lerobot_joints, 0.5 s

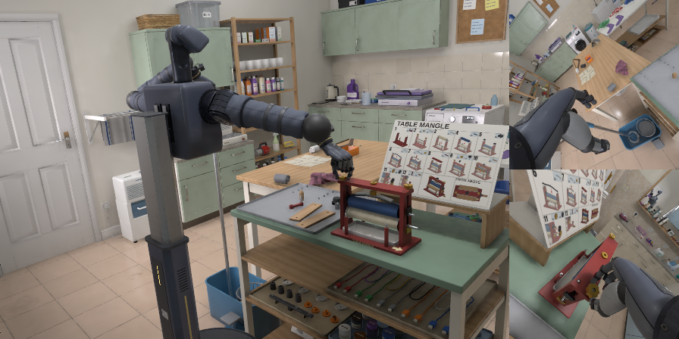R joints 52 71 -69 117 41 -104 123, 440 -430 231, 1 -1 -100, 18 -98 1, 13, tips 4 29 123, 17 67 125, 7 45 63, -10 43 56, -22 42 51. L joints 78 84 -42 128 86 -93 42, 411 345 512, 0 1 -100, -100 0 0, 75, tips 15 -2 125, 24 -92 125, 6 -92 126, -10 -40 66, -21 -40 59. Torso joints 904. Base. Camera -815 -1356 701, 63 73 -26, 74 -67 -8
{"right_j1.pos": 52.1, "right_j2.pos": 70.9, "right_j3.pos": -68.6, "right_j4.pos": 116.8, "right_j5.pos": 41.5, "right_j6.pos": -103.5, "right_j7.pos": 123.1, "right_grip.pos": 13, "right_thumb_x.pos": 4.3, "right_thumb_y.pos": 28.7, "right_thumb_z.pos": 122.7, "right_index_x.pos": 17.3, "right_index_y.pos": 67.1, "right_index_z.pos": 125.2, "right_middle_x.pos": 6.8, "right_middle_y.pos": 45.3, "right_middle_z.pos": 62.5, "right_ring_x.pos": -10.2, "right_ring_y.pos": 42.7, "right_ring_z.pos": 55.6, "right_little_x.pos": -21.9, "right_little_y.pos": 41.6, "right_little_z.pos": 50.7, "left_j1.pos": 78.5, "left_j2.pos": 83.9, "left_j3.pos": -41.5, "left_j4.pos": 128.1, "left_j5.pos": 86.3, "left_j6.pos": -93.1, "left_j7.pos": 41.8, "left_grip.pos": 78, "left_thumb_x.pos": 15.4, "left_thumb_y.pos": -1.8, "left_thumb_z.pos": 124.6, "left_index_x.pos": 23.8, "left_index_y.pos": -91.9, "left_index_z.pos": 125.3, "left_middle_x.pos": 6.2, "left_middle_y.pos": -92.1, "left_middle_z.pos": 125.6, "left_ring_x.pos": -10.0, "left_ring_y.pos": -40.2, "left_ring_z.pos": 66.3, "left_little_x.pos": -21.0, "left_little_y.pos": -39.6, "left_little_z.pos": 59.4, "t1.pos": 903.6, "forward.pos": 0.0, "left.pos": 0.0, "turn_left.pos": 0.0}

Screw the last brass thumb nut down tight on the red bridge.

{"right_j1.pos": 52.1, "right_j2.pos": 70.8, "right_j3.pos": -68.5, "right_j4.pos": 116.8, "right_j5.pos": 41.6, "right_j6.pos": -103.6, "right_j7.pos": 123.2, "right_grip.pos": 23, "right_thumb_x.pos": 13.8, "right_thumb_y.pos": 20.7, "right_thumb_z.pos": 124.0, "right_index_x.pos": 15.7, "right_index_y.pos": 72.6, "right_index_z.pos": 125.3, "right_middle_x.pos": 5.8, "right_middle_y.pos": 43.2, "right_middle_z.pos": 72.9, "right_ring_x.pos": -10.2, "right_ring_y.pos": 40.4, "right_ring_z.pos": 63.0, "right_little_x.pos": -21.1, "right_little_y.pos": 39.7, "right_little_z.pos": 57.1, "left_j1.pos": 78.5, "left_j2.pos": 83.9, "left_j3.pos": -41.5, "left_j4.pos": 128.1, "left_j5.pos": 86.3, "left_j6.pos": -93.1, "left_j7.pos": 41.7, "left_grip.pos": 78, "left_thumb_x.pos": 15.4, "left_thumb_y.pos": -1.7, "left_thumb_z.pos": 124.6, "left_index_x.pos": 23.8, "left_index_y.pos": -91.9, "left_index_z.pos": 125.2, "left_middle_x.pos": 6.2, "left_middle_y.pos": -92.2, "left_middle_z.pos": 125.6, "left_ring_x.pos": -10.0, "left_ring_y.pos": -40.3, "left_ring_z.pos": 66.0, "left_little_x.pos": -21.4, "left_little_y.pos": -39.5, "left_little_z.pos": 58.7, "t1.pos": 903.6, "forward.pos": 0.0, "left.pos": 0.0, "turn_left.pos": 0.0}
